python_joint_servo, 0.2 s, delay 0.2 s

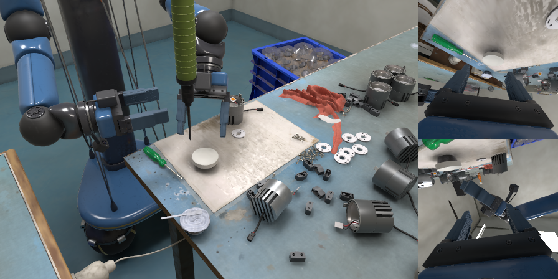R joints 14 16 67 90 -86 -97, 578 -111 127, 31 95 0, -95 31 0, 78. L joints -19 22 78 19 -62 -28, 648 -50 73, 48 -47 -74, 70 72 0, 80. Torso joints 745. Camera 1094 -367 490, -62 47 -63, 61 79 -1
right.servo_j([0.246, 0.271, 1.167, 1.579, -1.505, -1.701])
right.gripper.move(0.078)
left.servo_j([-0.336, 0.381, 1.357, 0.328, -1.077, -0.493])
left.gripper.move(0.080)
torso.move(0.745)

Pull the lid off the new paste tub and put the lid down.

right.servo_j([0.246, 0.271, 1.166, 1.580, -1.505, -1.702])
left.servo_j([-0.373, 0.398, 1.254, 0.209, -0.946, -0.312])
